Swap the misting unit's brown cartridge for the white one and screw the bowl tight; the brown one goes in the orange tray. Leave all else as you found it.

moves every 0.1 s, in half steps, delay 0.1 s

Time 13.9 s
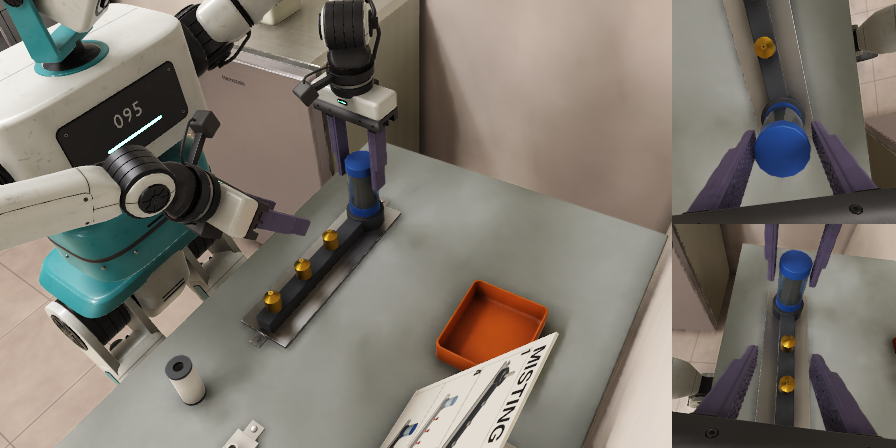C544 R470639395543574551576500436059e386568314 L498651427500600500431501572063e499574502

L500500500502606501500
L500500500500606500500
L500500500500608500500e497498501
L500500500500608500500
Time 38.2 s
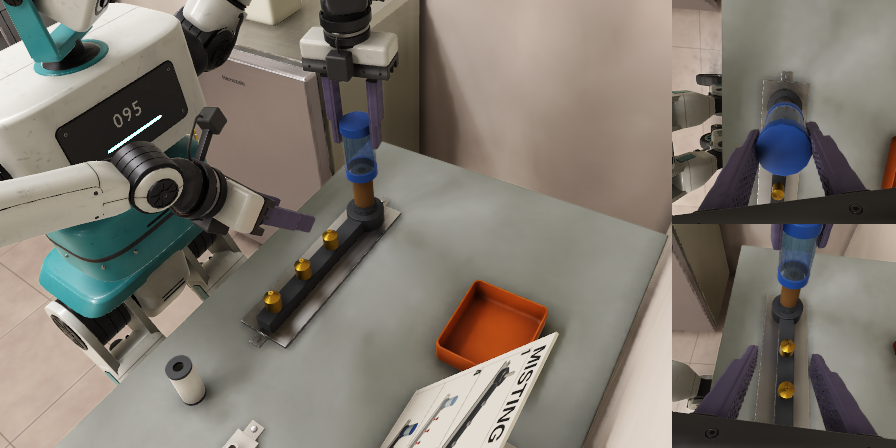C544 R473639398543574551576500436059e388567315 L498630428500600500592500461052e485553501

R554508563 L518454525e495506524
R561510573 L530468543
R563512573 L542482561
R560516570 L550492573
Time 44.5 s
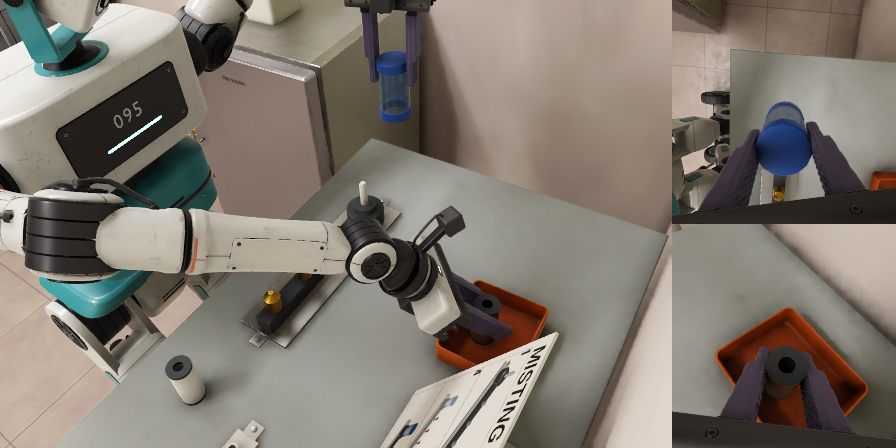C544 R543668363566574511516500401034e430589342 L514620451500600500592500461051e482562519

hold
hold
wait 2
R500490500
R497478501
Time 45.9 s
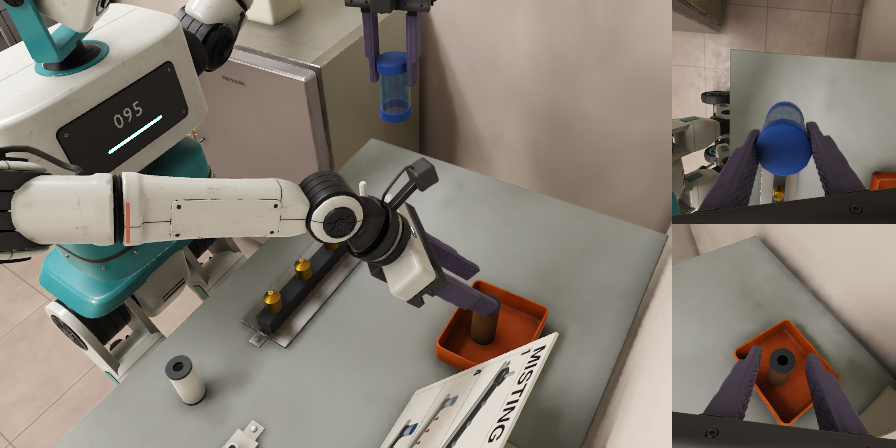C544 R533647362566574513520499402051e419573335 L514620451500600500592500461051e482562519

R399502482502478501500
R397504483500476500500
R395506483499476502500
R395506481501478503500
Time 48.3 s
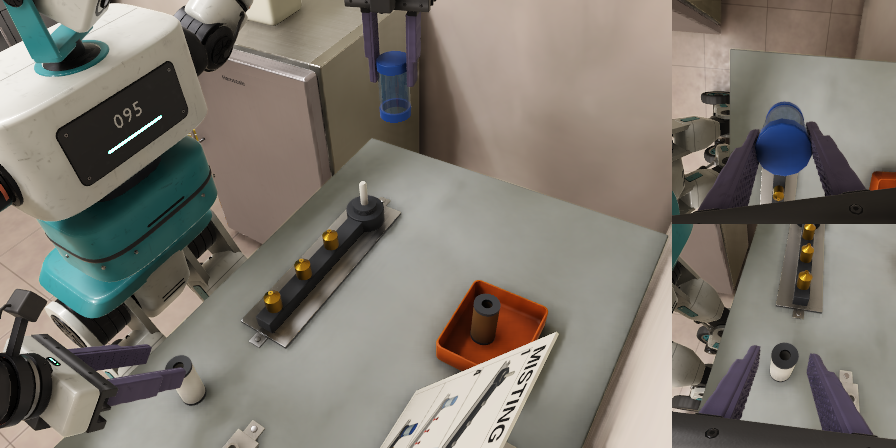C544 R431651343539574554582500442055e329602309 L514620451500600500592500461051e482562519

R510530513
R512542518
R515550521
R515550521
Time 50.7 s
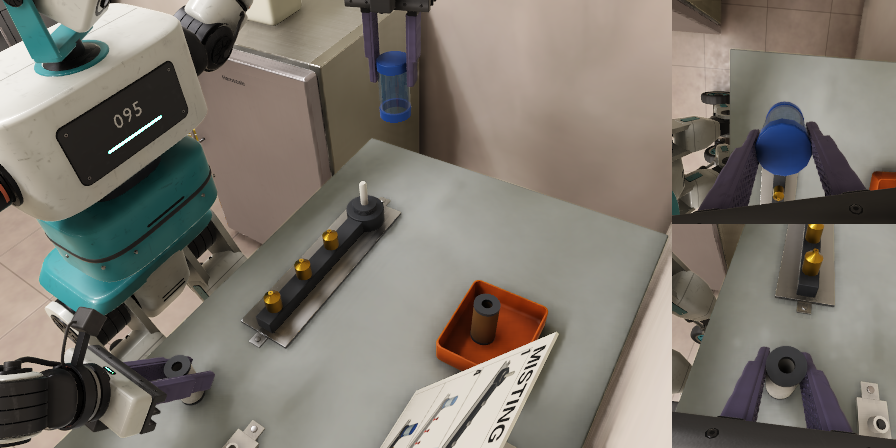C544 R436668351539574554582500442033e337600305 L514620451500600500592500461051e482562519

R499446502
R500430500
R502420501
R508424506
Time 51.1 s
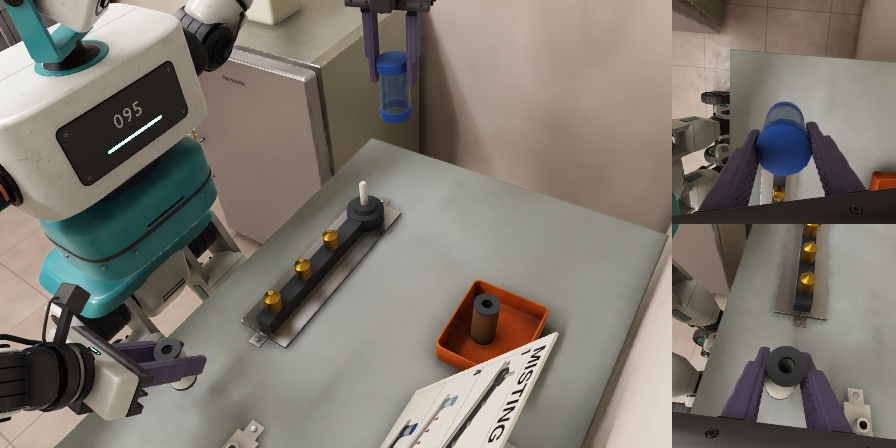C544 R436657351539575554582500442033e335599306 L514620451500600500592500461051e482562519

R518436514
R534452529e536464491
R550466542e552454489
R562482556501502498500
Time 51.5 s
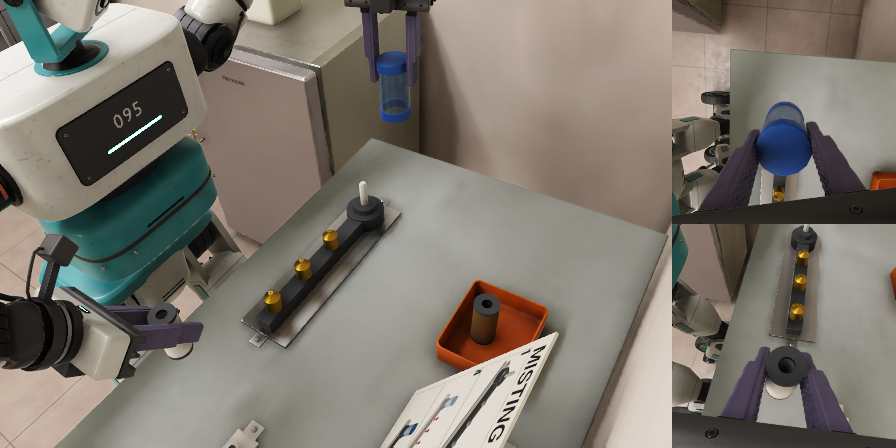C544 R440642354538575554582500442033e340594305 L514620451500600500592500461051e482562518

R568492565
R568494571501504498500
R565496574e589452509
R562498575
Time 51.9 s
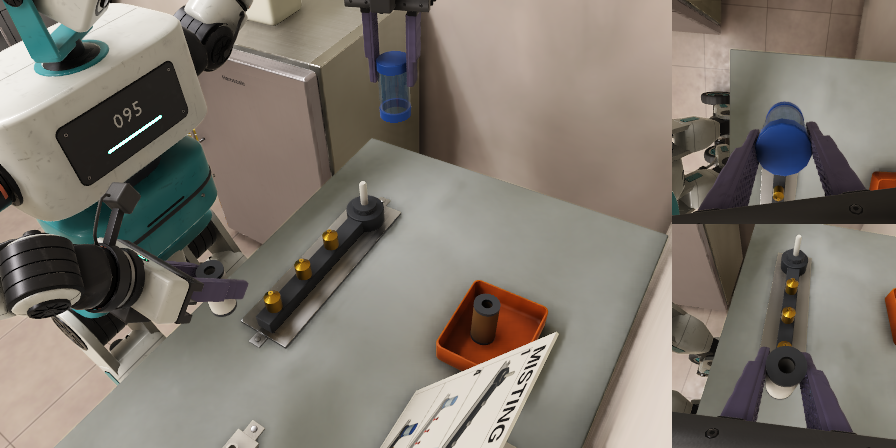C544 R454639368539575554581500441033e358584304 L514620451500600500592500461051e482562518

R561496577501504498500
R559496578
R558498580
R557498582503502499500e590460550
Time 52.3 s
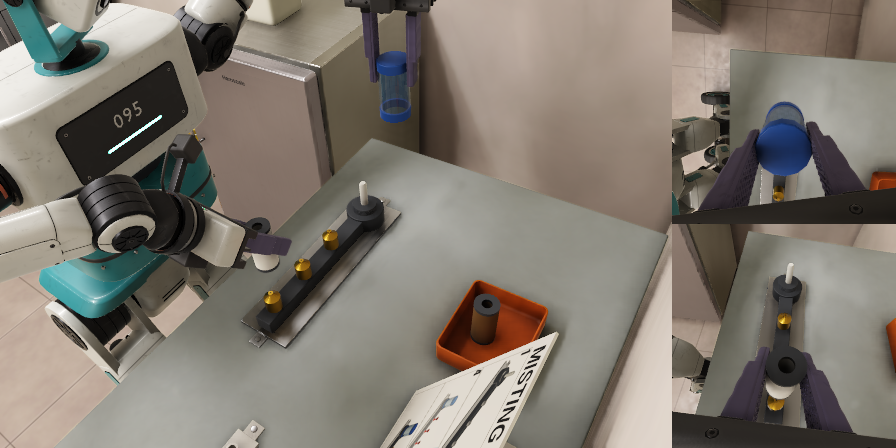C544 R468639385540575553580500440033e379574309 L514620451500600500592500461051e482562518

R557498582501504498500e585460556
R556500579e581468561
R555500581501504498500e576472568
R558500580e573478571
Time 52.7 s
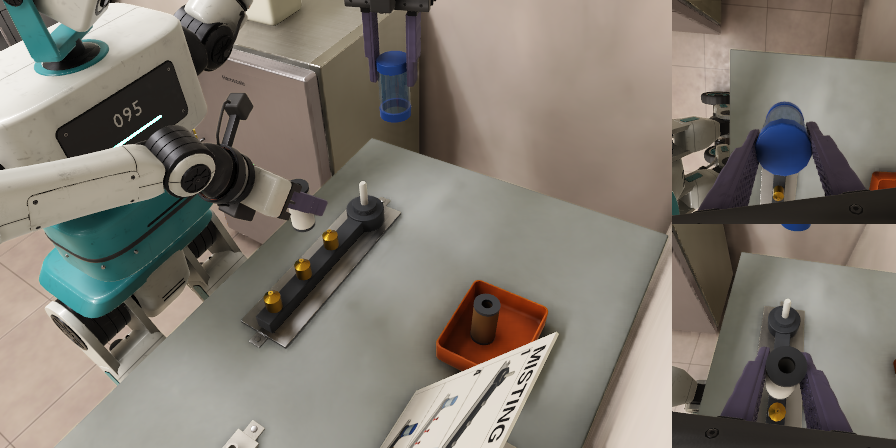C544 R480638404541575552579500438033e398566321 L514620451500600500592500461051e482562518

R558498580
R559500578501504498500
R557502571
R548504557501502498500
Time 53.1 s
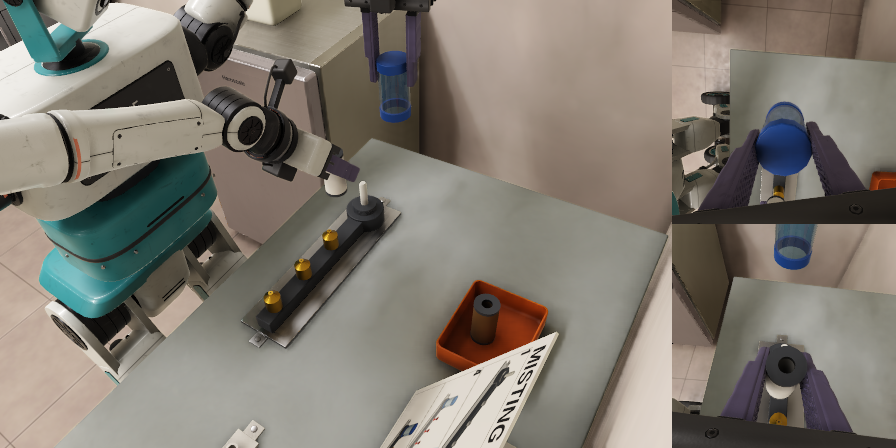C544 R493639422542575552577500437033e414562338 L514620451500600500592500461051e482562518

R536506539
R521506522501502498500
R511506509
R506504502
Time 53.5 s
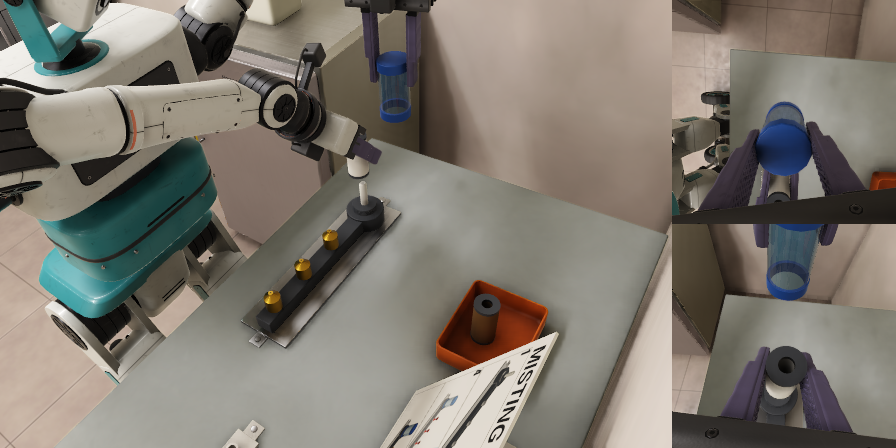C544 R501640431543574551577500436033e422564347 L514620451500600500592500461051e482562519

hold
hold
hold
R500504500
R501510498
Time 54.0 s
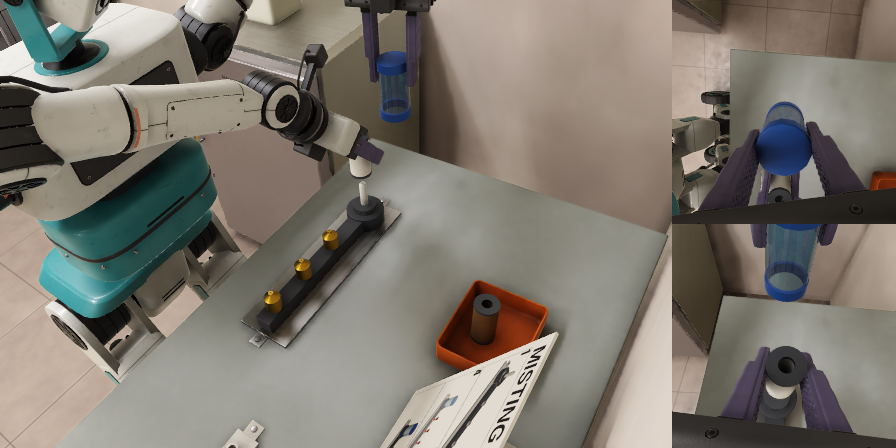C544 R501641432544574551576500436033e422564347 L514620451500600500592500461051e482562519

R501518498
R500524500
R500526500
R501526498
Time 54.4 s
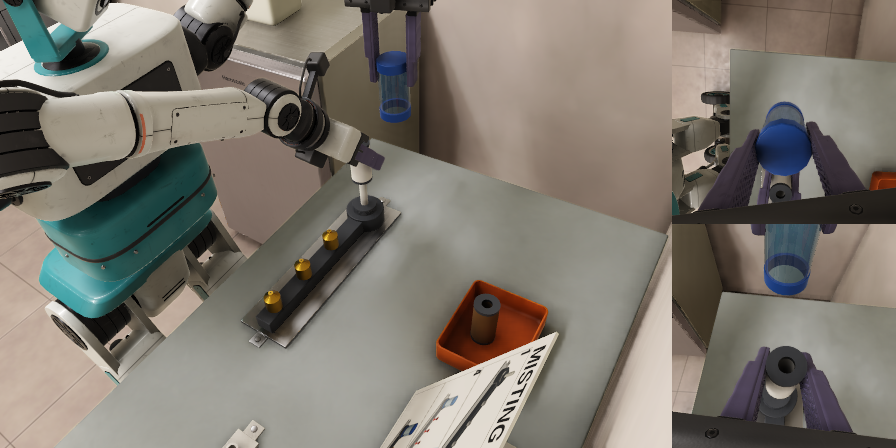C544 R501644432543574551576500436033e423566348 L514620451500600500592500461051e482562519

R500530500
R500536500
R500554500
R500564500
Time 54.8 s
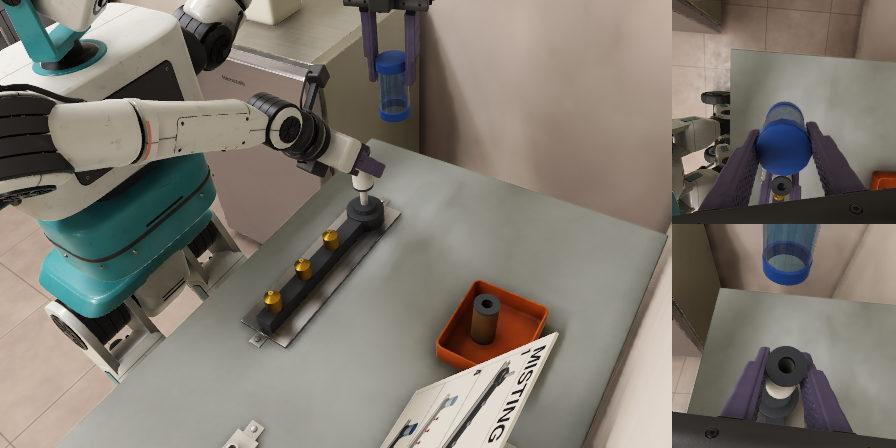C544 R502648431544573552576499435033e424567348 L513620451501600500592500461051e482562519

R498560499
R498554499
R500544500
R500534500
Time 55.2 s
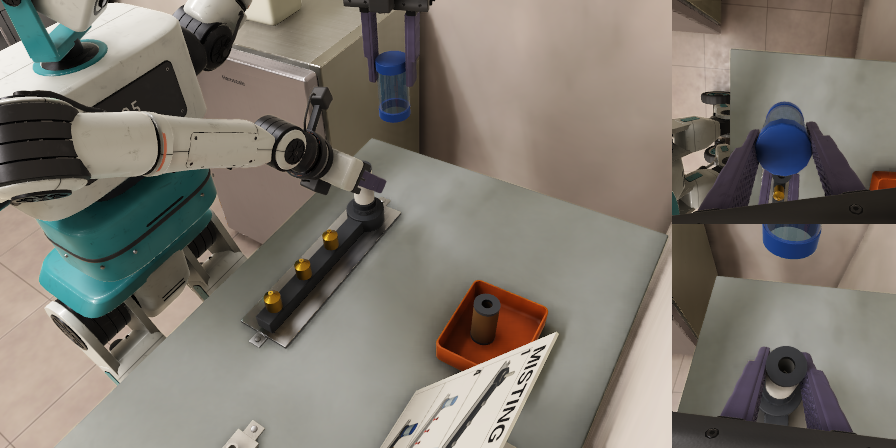C544 R502657432544573552576499435033e427570350 L514620451500600500592500461051e482562519

hold
hold
R499532497498500504500
R499534497
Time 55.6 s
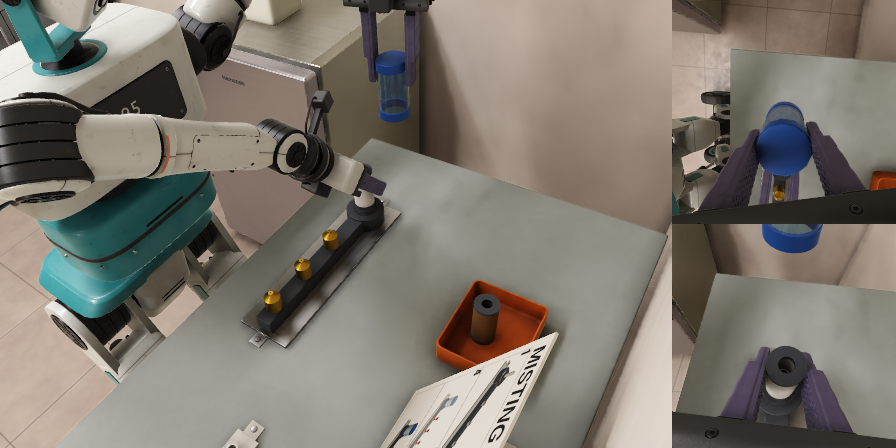C544 R502658432544574552576500435033e427570350 L513620451500600500592500461051e482562519

R498536499
R498538499497500503500
R498540499
R498540499498500504500
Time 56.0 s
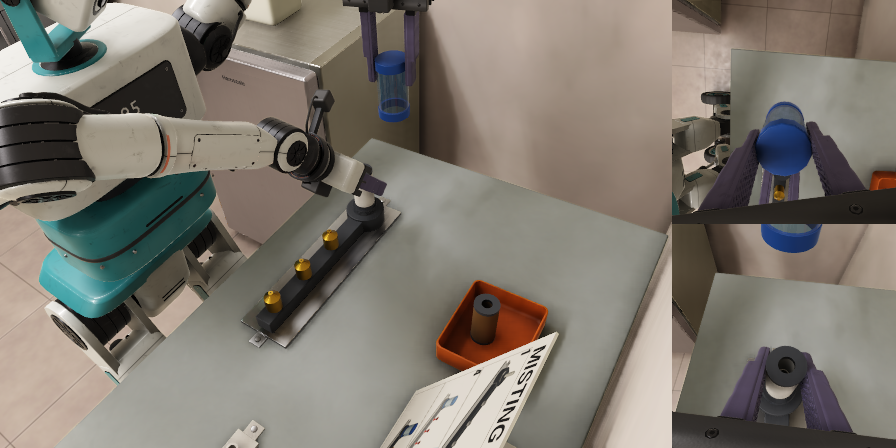C544 R502658432544574551576500435033e427570351 L513620451501600500592500461051e482562519

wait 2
R498528499
R498516499499500502500
R498510499500500500500
R498504499500500500523
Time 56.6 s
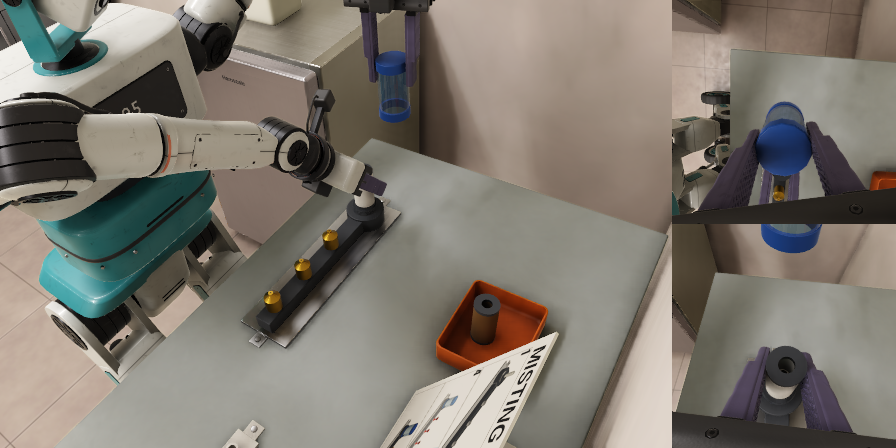C544 R502658432543574551576500435033e427570351 L514620451500600500592500461051e482562519

hold
hold
hold
hold
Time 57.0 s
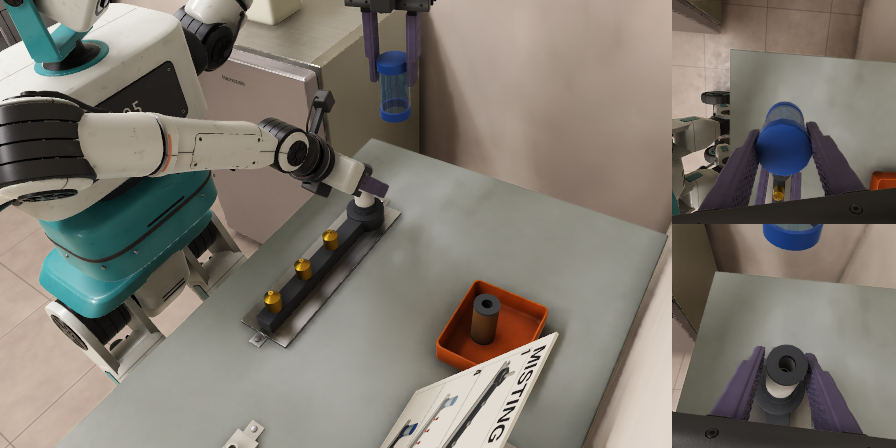C544 R502658431543574551576500435055e427570351 L514620451500600500592500461051e482562519

hold
R501498498 L498500499
R498492495 L493500491
R491482490 L485500479e505496489
R483466482 L473500461
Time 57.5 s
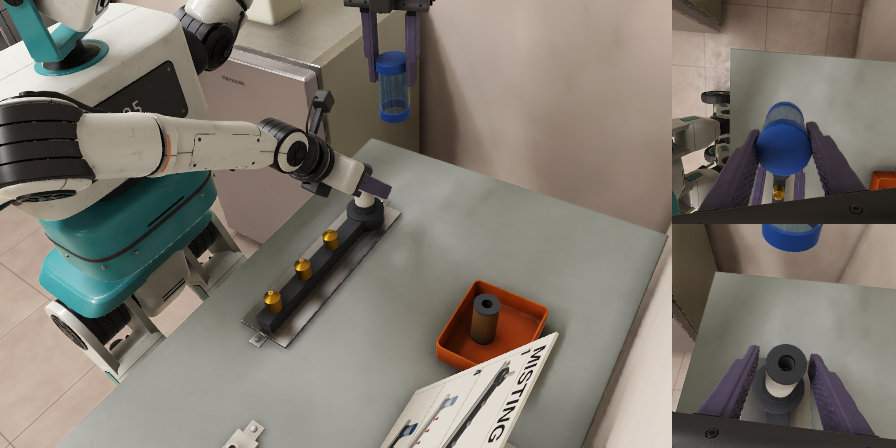C544 R501657431543574551576500435056e427569350 L513620450500600500592500461051e482561518

R476452473 L461502443
R467448460 L452502428
R458450450 L449504425
R447460439 L457512437
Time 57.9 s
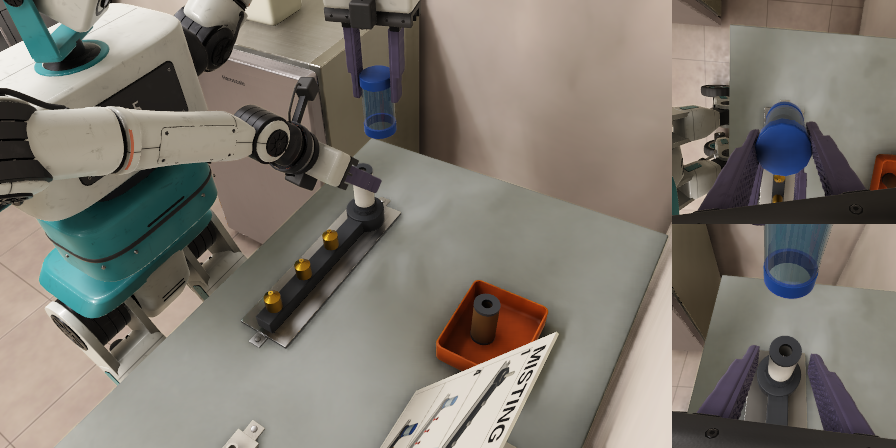C544 R496648425544574551576500435056e419564343 L505620438500600501592500461051e483555510

R439474432 L467522454
R435482426 L481532473
R432488423e416506431 L492542488
R437492427e417512438 L499550497
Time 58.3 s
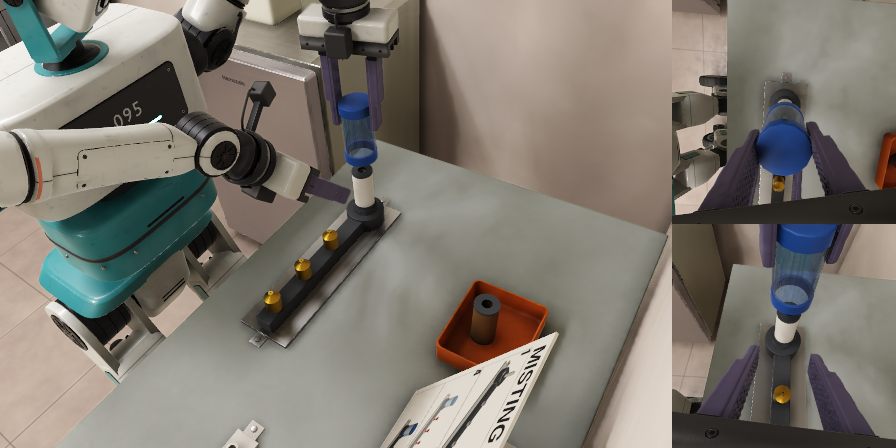C544 R483641410544574551576500435056e403561328 L498625428500600500592500461051e483551501

R446494437e427518446 L500556500e519518501
R462496456 L502560501
R478498474 L502560501
R490500487 L501556503
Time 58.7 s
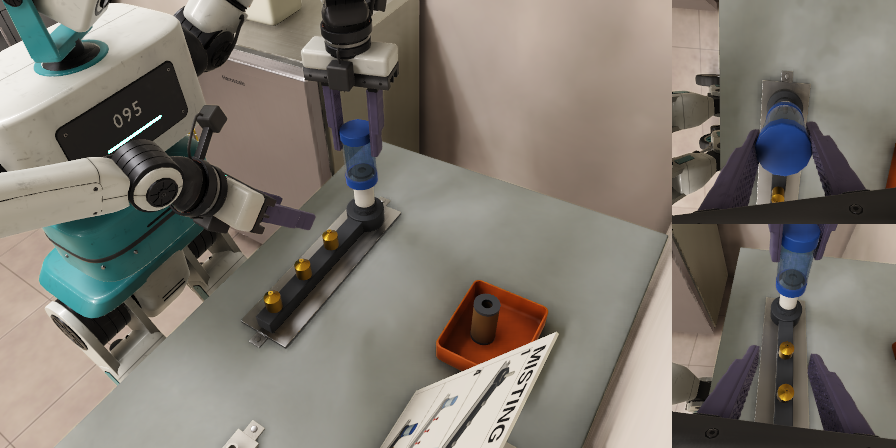C544 R471639396544574551576500435056e387564317 L498637427500600500592500461051e487554500

L499546502
R500502500 L500534500
L500522500
L500512500
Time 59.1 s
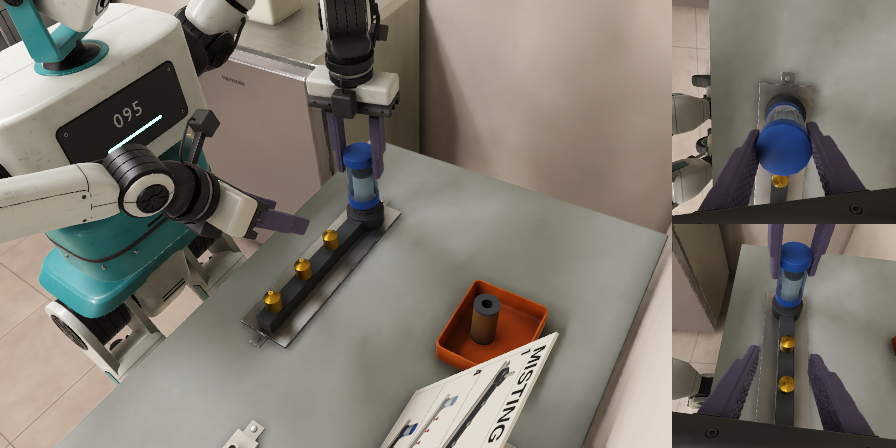C544 R470639395544574551576500435056e385565315 L498647427500600500592500461051e489556498

L500506500
hold
hold
hold
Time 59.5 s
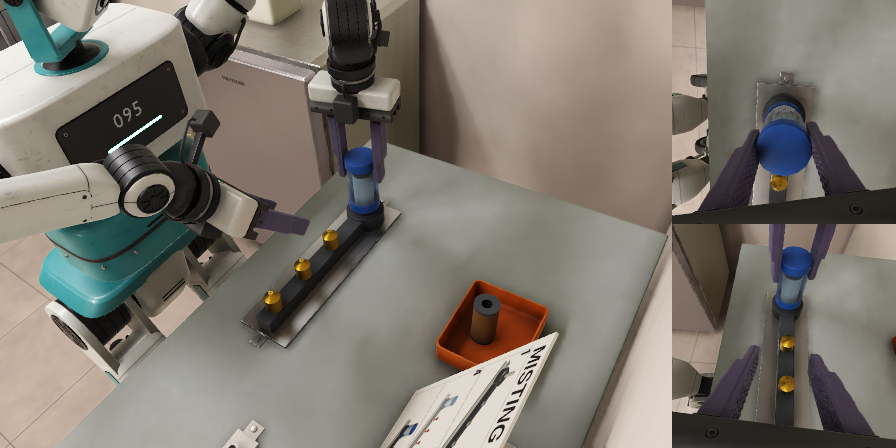C544 R470639395543574551576500435056e385565315 L498649427500600500592500461051e490557498

hold
L499504502500528500500
L499504502500560500500
L499504502500584500500
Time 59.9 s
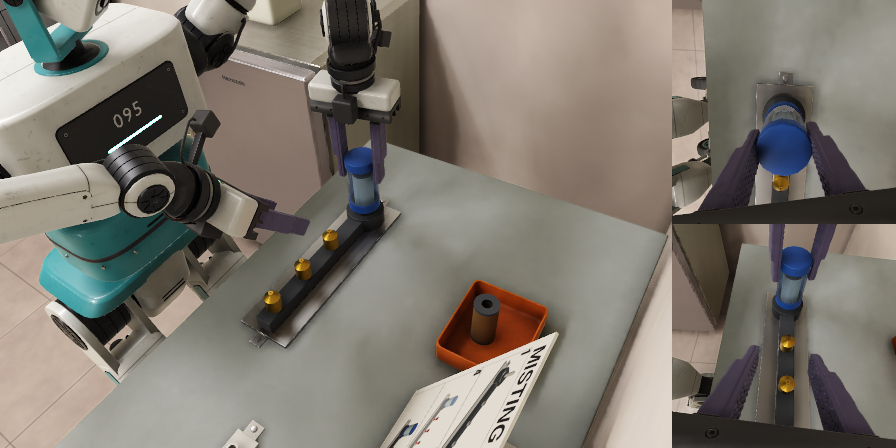C544 R470639395543574551576500435056e386565315 L498649427500600500588500453051e490557498

L499504502500600500500e519530512
L499504502500608500500
L499504502500610500500
L499502502500610500500
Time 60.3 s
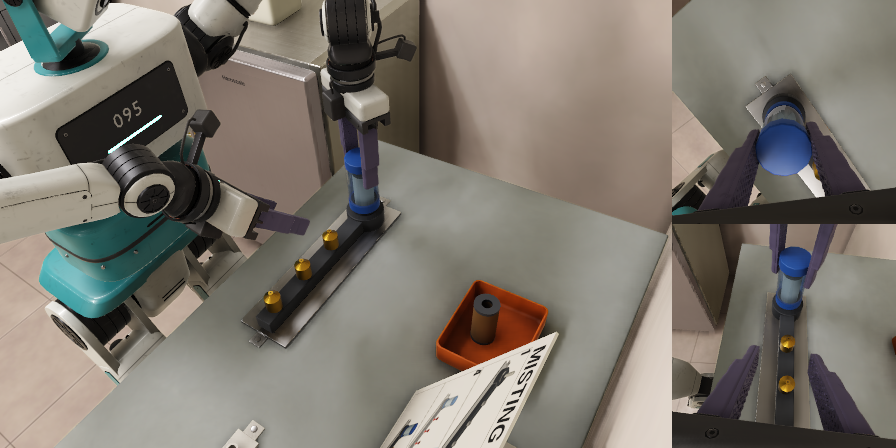C544 R470639395543574551576500435056e386565315 L498649427500600500536500407051e493562500

L499502502500610500500e514528508
L499502502500610500500
L499502502500610500500
L498502499500610500500
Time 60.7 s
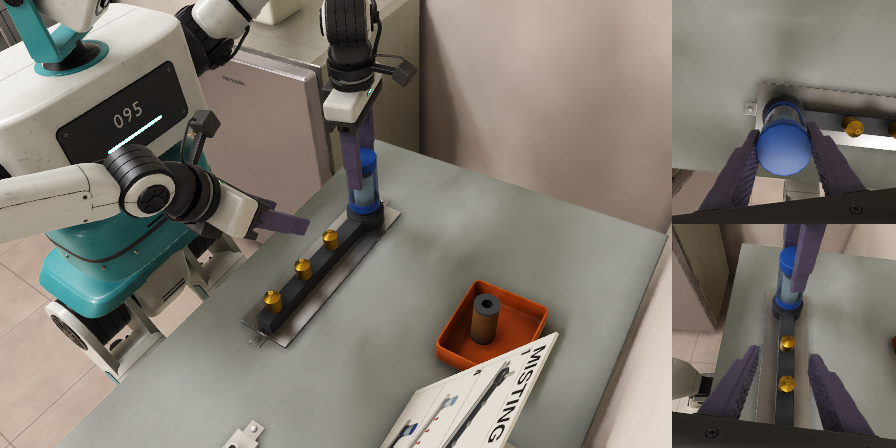C544 R470639395543574551576500435056e385565315 L498649427500600500455500411051e496568501

L498502499500608500500e512522503
L498502499500608500500
L498502499500610500500
L498502499500610500500e507518503
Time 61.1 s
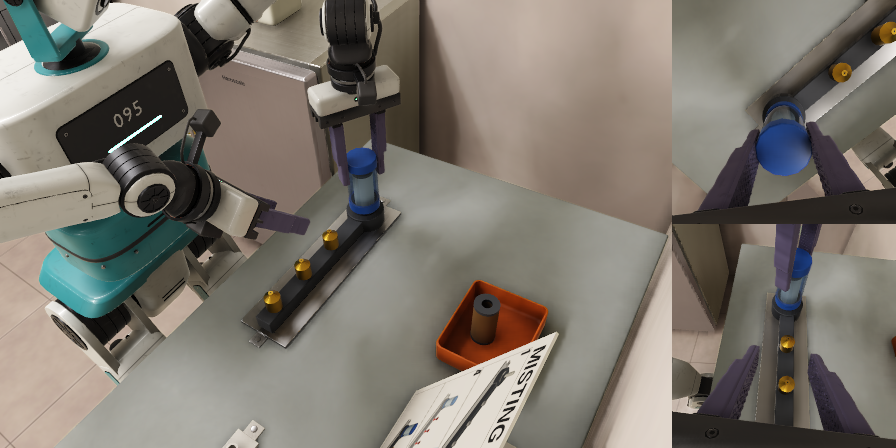C544 R470639395543574551576500435056e386565315 L498649427500600500403500474051e498572502

L498502499500608500500e504508502
L497502501500608500500
L497502501500610500500
L497502501500610500500e498498499
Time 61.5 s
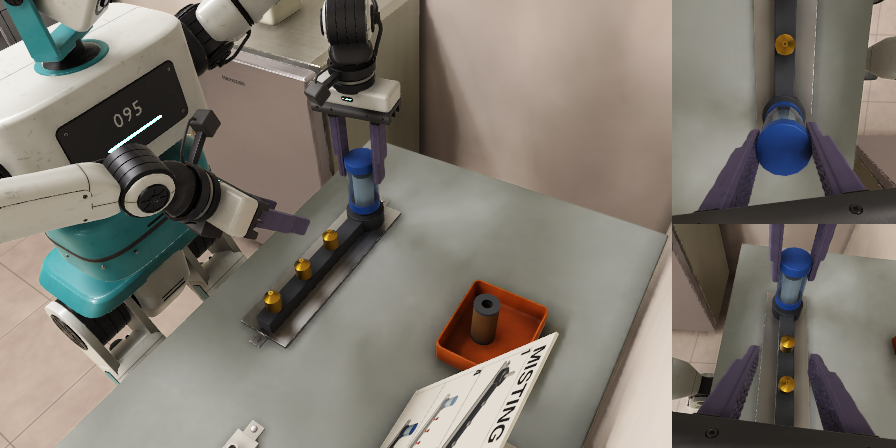C544 R470639395543574551576500435056e386565315 L498649427500600500416500554051e499574502

L497502501500608500500
L497502501500608500500
L497502501500608500500e498496499
L497502501500608500500
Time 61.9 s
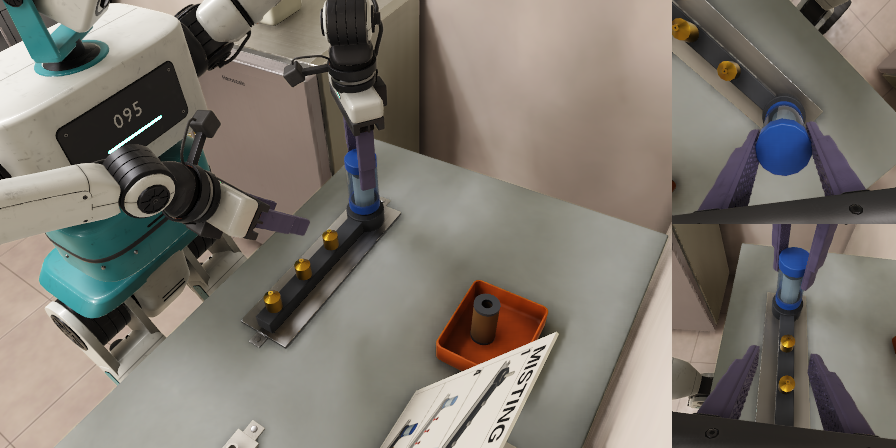C544 R470639395543574551576500435056e385565315 L498649427500600500484500599051e499574502

L497502501500610500500
L497502501500610500500e500500500
L497502501500606500500e496492500
L497502501500590500500
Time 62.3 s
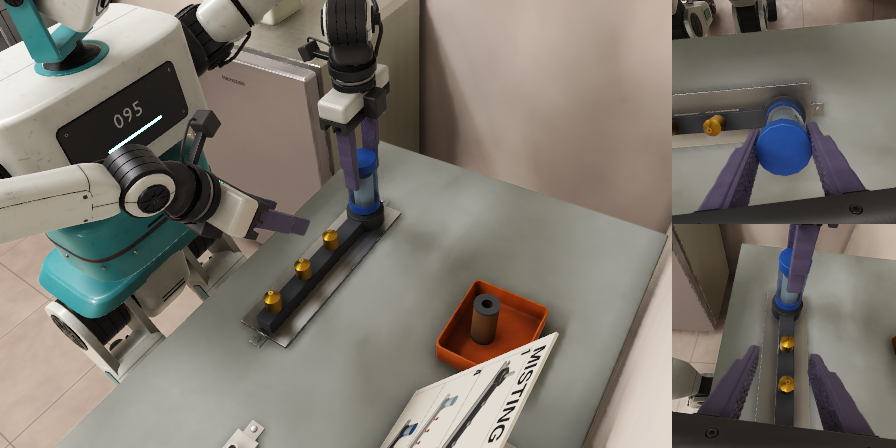C544 R470639395543574551576500435056e385565315 L498649427500600500562500578051e499574502

L497502501500570500511
L497502501500538500500
L497502501500506500500
L499500502498478499500
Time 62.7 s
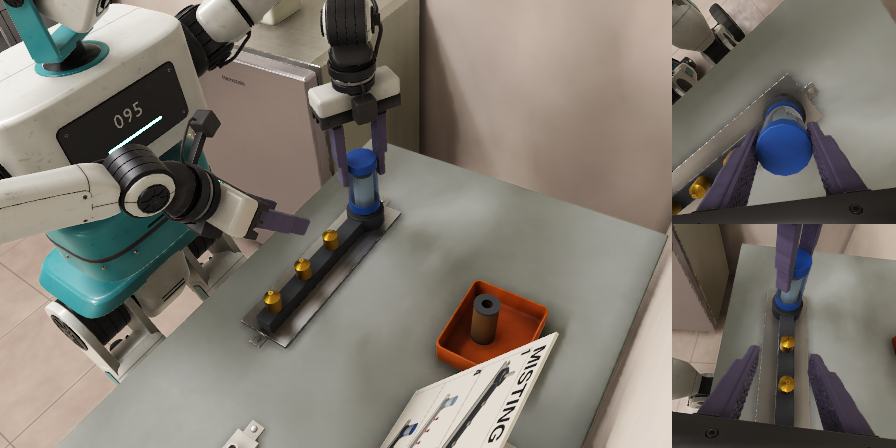C544 R470639395543574551576500435056e385565315 L498650427500600500593500537062e499574502

L500498500498454499500
L500498500500426500500
L500500500500404500500e495488496
L501500498500396500500
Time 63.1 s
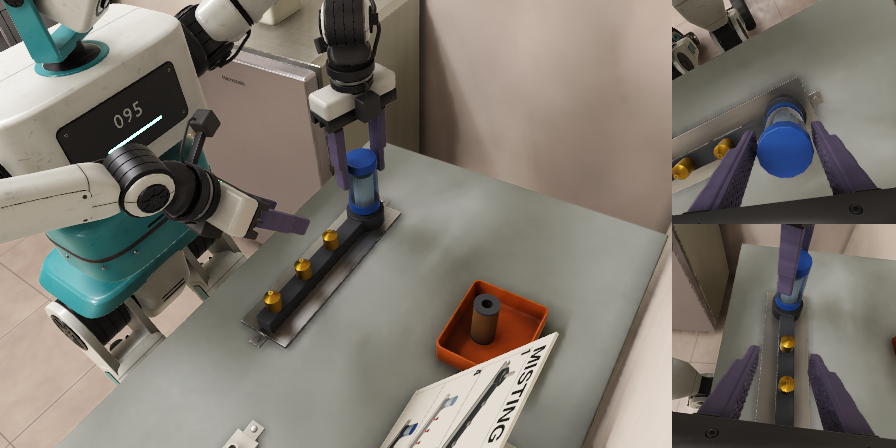C544 R470639395543574551576500435056e385565315 L498650427500600500575500566062e498572502

L500500500500394500500
L500498500500394500500
L500498500500396500500e493486497
L500500500500396500500
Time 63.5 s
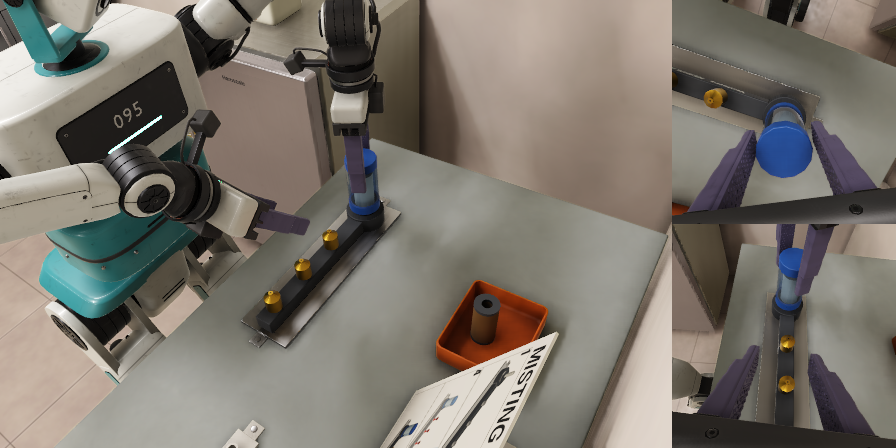C544 R470639395543574551576500435056e385565315 L498649427500600500504500600062e496568501

L500500500500394500500
L500500500500394500500
L500500500500396500500
L500500500500396500500
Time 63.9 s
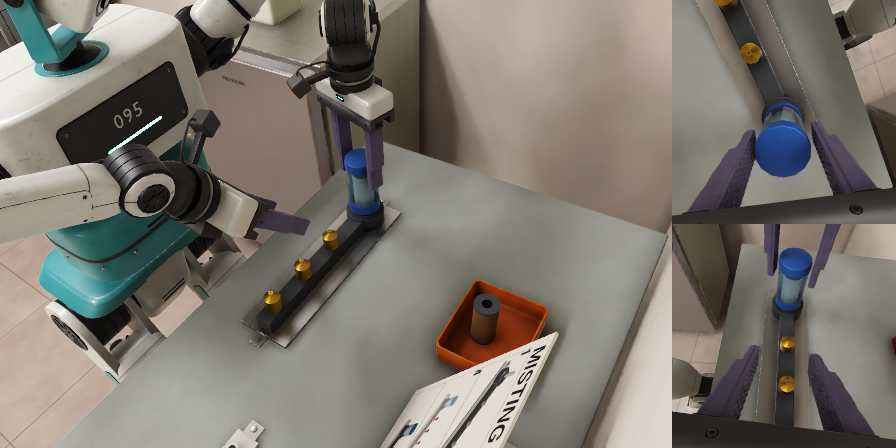C544 R470639395543574551576500435056e385565315 L498649427500600500430500572062e494564500

L500500500500394500500
L500498500500394500500e496492498
L500498500500396500500e501500503
L502500501500396500500e501502503
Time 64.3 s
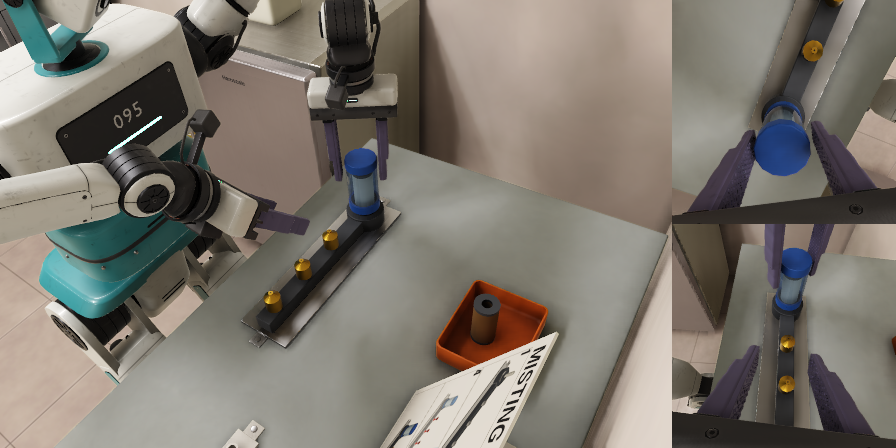C544 R470639395544574551576500435056e385565315 L498649427500600500400500499062e492560499

L500500500500396500500e500500500
L500500500500394500500e500500500
L500500500500394500500e500498500
L500500500500396500500e501500503
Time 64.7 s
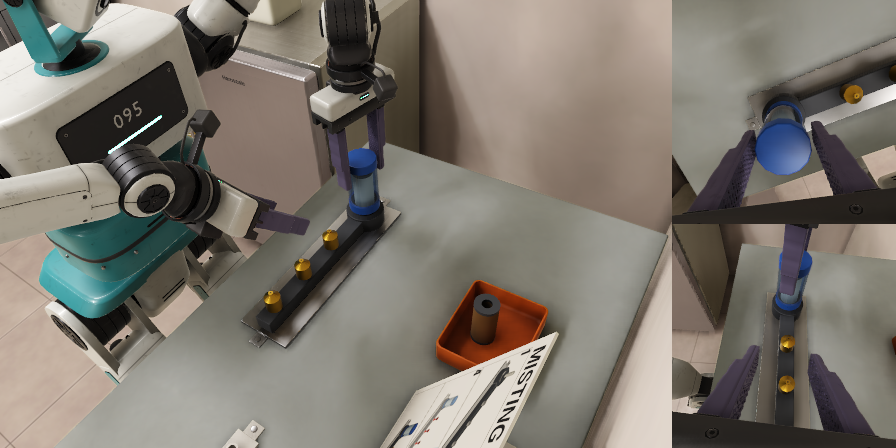C544 R470639395543574551576500435056e385565315 L498649427500600500431500427062e492560499

L500500500498400499500e499498502
L500500500500416500500e499500502
L500500500500440500460e505508504
L500500500500466500460
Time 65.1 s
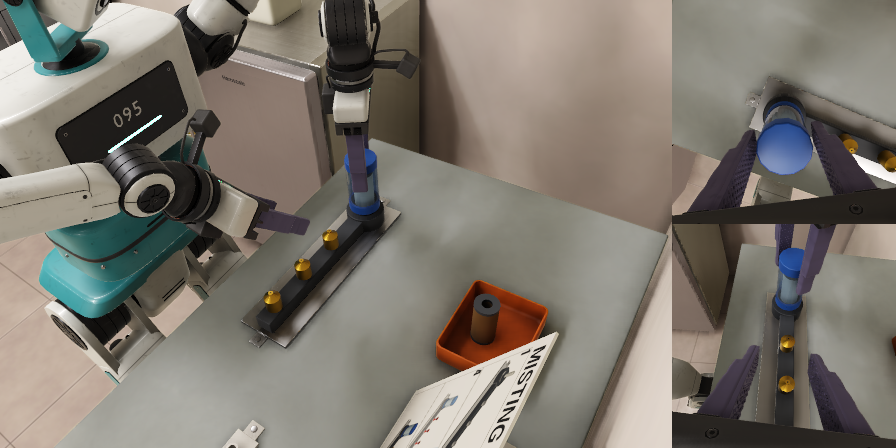C544 R470639395543574551576500435056e386565315 L498649427500600500498500400062e492560499

L500500500500486500460
L498500499500496500500
L498500499500498500460
L499500502499500502490
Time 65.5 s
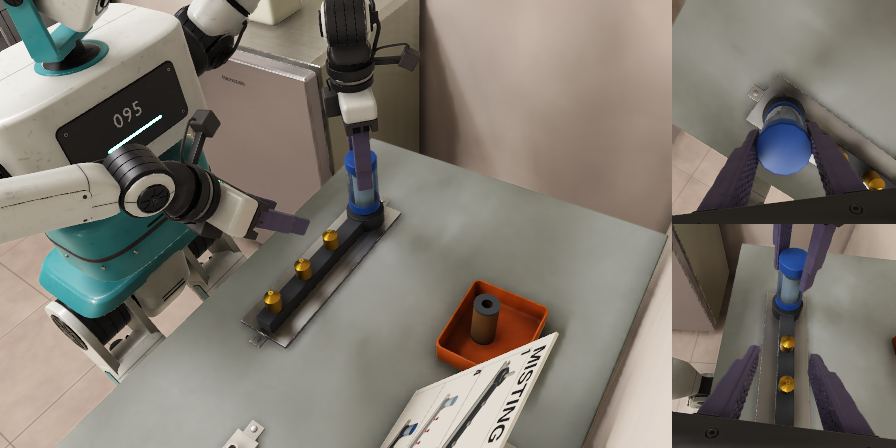C544 R470639395543574551576500435056e385565315 L498649427501600500514500401052e492560499

L499500502499500502490
L499500502500500500490
hold
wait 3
L499500502500524500500
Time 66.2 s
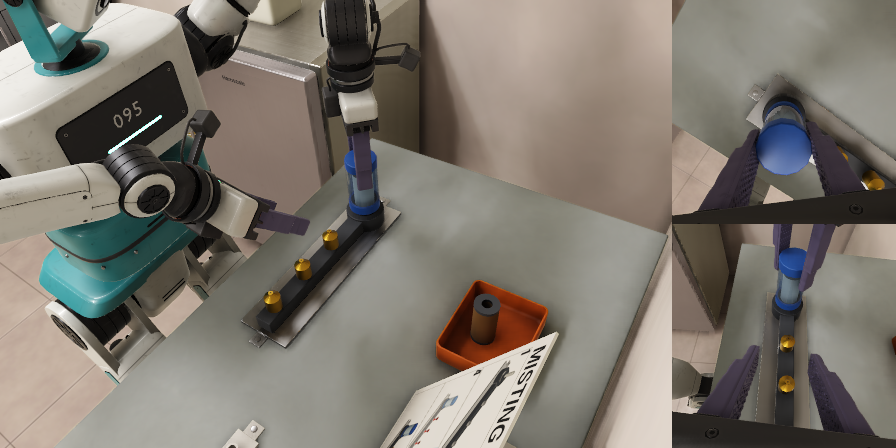C544 R470639395543574551576500435056e385565315 L498649427500600500515500401051e492560499

L499500502500550500500
L499502502500576500500
L499502502500596500500e516528509
L499502502500604500500
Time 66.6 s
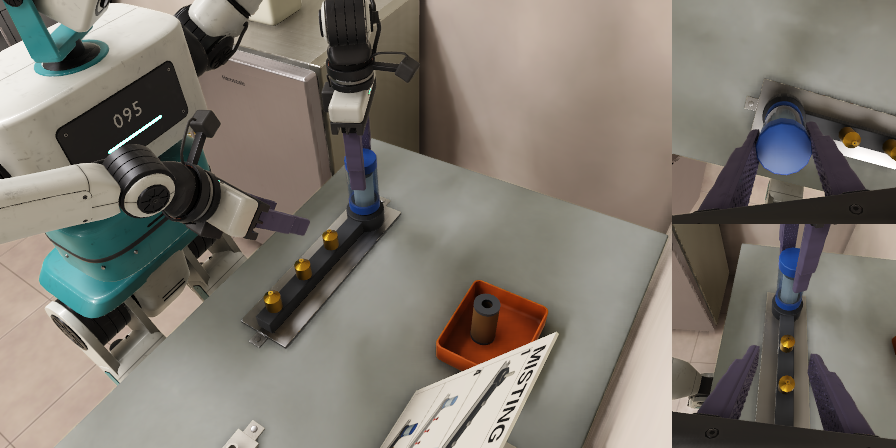C544 R470639395543574551576500435056e386565315 L498649427500600500471500404051e493562500

L500502500500606500500
L498502499500606500500
L498502499500606500500e511524505
L498502499500608500500
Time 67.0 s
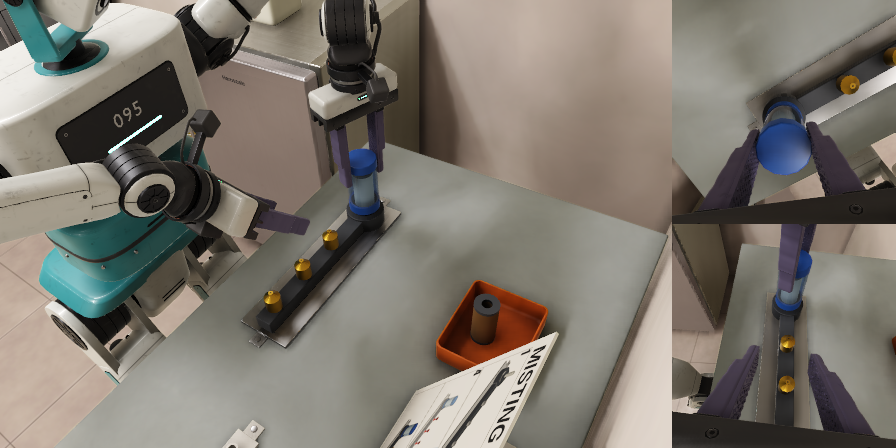C544 R470639395543574551576500435056e386565315 L498649427500600500411500455051e496567501

L498502499500606500500
L498502499500606500500
L498502499500606500500e510518497
L497502501501606498500
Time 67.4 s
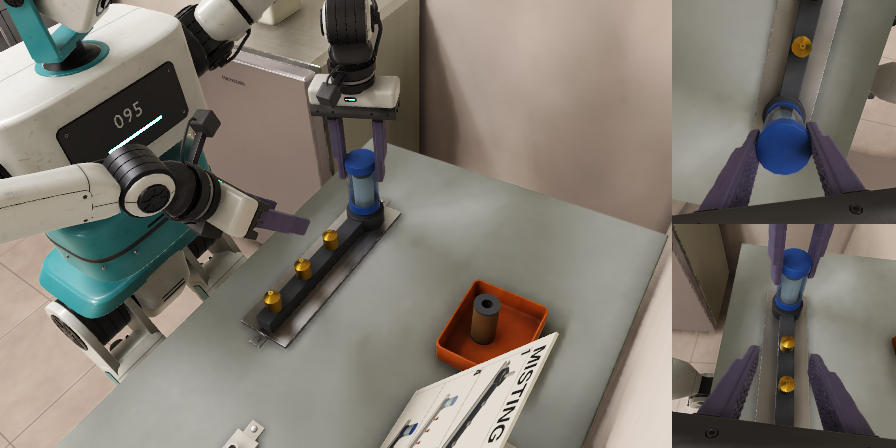C544 R470639395543574551576500435056e385565315 L498649427500600500406500535051e498571502

L497502501501606498500
L497502501501606498500e500500500
L497502501501608498500
L497502501501608498500
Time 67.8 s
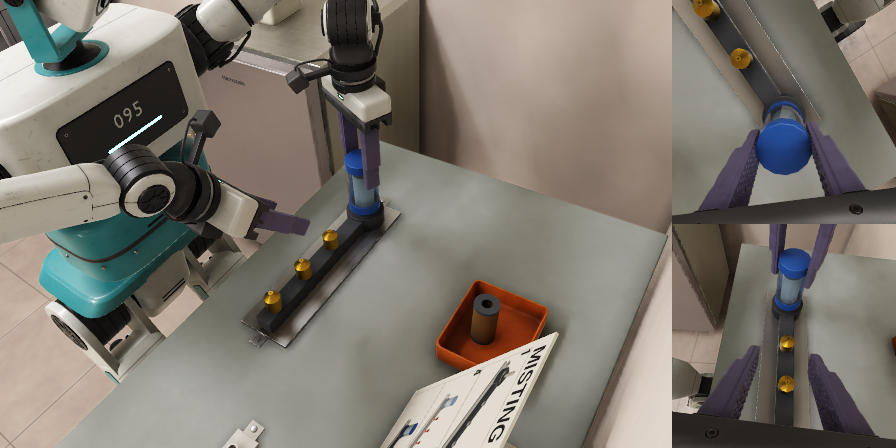C544 R470639395543574551576500435056e385565315 L498649427500600500461500592051e499574502

L497502501501606498500e498496499
L497502501501606498500
L497502501501606498500
L497502501501606498500e498494499
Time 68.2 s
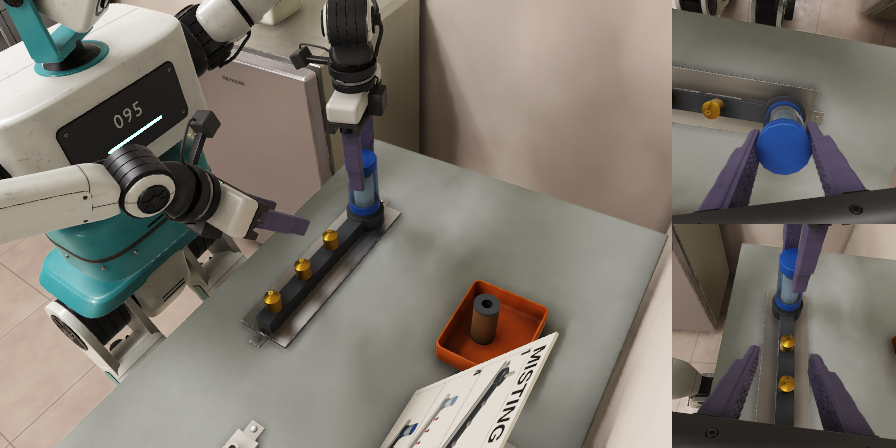C544 R470639395543574551576500435056e385565315 L498649427500600500541500591051e499574502

L497502501500602500500
L497502501500584500500
L497500503500560500511
L497500503500532500500
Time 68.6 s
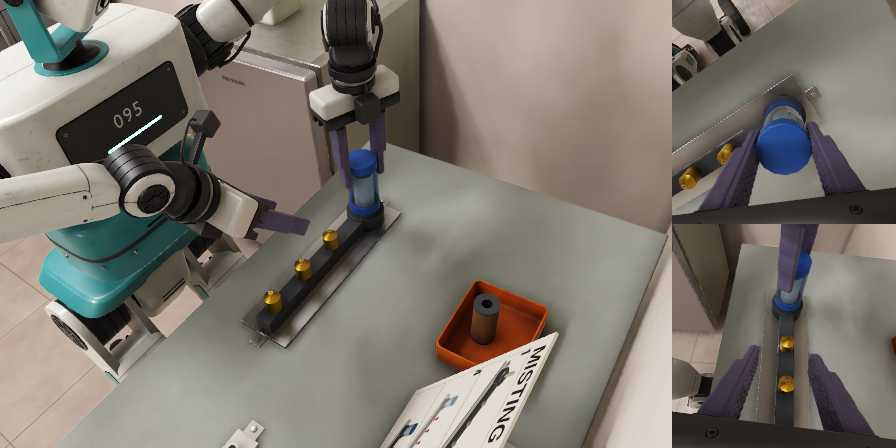C544 R470639395543574551576500435056e385565315 L498650427500600500590500545051e499574502

L497500503500504500500
L497500501500476500500
L501500498499452497500
L501500498501426498500
